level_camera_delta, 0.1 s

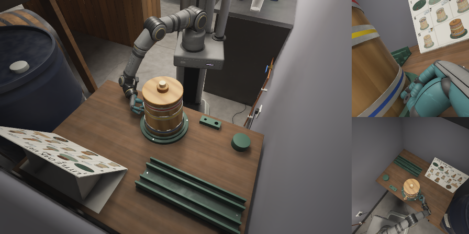R -139 733 622, 86 31 -40, -42 0 -91, 0, tips 18 37 67, 14 40 105, 5 37 62. Base. Camera 1557, 1 78 63, 100 -2 0

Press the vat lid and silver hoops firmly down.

R503497499500500500500t500500500i500500500m500500500 B500500500
